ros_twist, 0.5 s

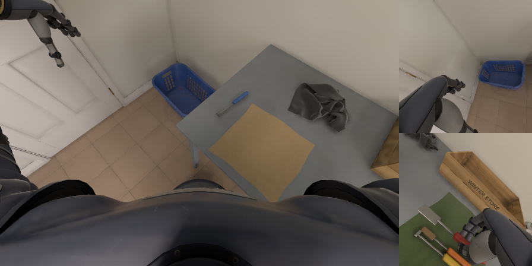R -118 -658 103, 0 0 -100, 81 -58 0, 10, tips 15 34 124, 20 60 125, 4 58 125, -13 56 122, -28 57 109. L 495 357 308, 0 0 -100, -100 0 0, 96, tips 15 12 123, 21 -106 124, 4 -106 125, -13 -107 122, -28 -104 102. Base. Head 0 66. Camera 110 0 597, 41 0 -91, 0 -100 0

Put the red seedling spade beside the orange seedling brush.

right_twist: {linear: {x: -0.066, y: -0.012, z: -0.053}, angular: {x: 0.00, y: 0.01, z: -0.09}}
right_gripper: {position: 0.000}
right_thumb: {thumb_x: 0.000, thumb_y: 0.000, thumb_z: 0.000}
right_index: {index_x: 0.000, index_y: 0.000, index_z: 0.000}
right_middle: {middle_x: 0.000, middle_y: 0.000, middle_z: 0.000}
right_ring: {ring_x: 0.000, ring_y: 0.000, ring_z: 0.000}
right_little: {little_x: 0.000, little_y: 0.000, little_z: 0.000}
left_twist: {linear: {x: 0.000, y: 0.000, z: 0.000}, angular: {x: 0.00, y: 0.00, z: 0.00}}
left_gripper: {position: 0.096}
left_thumb: {thumb_x: 0.000, thumb_y: 0.000, thumb_z: 0.000}
left_index: {index_x: 0.000, index_y: 0.000, index_z: 0.000}
left_middle: {middle_x: 0.000, middle_y: 0.000, middle_z: 0.000}
left_ring: {ring_x: 0.000, ring_y: 0.000, ring_z: 0.000}
left_little: {little_x: 0.000, little_y: 0.000, little_z: 0.000}
cmd_vel: {linear: {x: 0.000, y: 0.000}, angular: {z: 0.000}}
head: {pan: 0.00, tilt: 0.00}
